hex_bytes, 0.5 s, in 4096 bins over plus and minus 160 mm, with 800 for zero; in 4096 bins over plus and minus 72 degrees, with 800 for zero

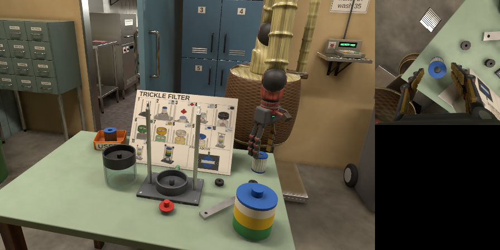R 306 480 891, 0 100 1, -83 0 -56, 78. Camera 572, 1 40 92, 100 -4 0

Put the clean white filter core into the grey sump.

7FF80492380080080068C
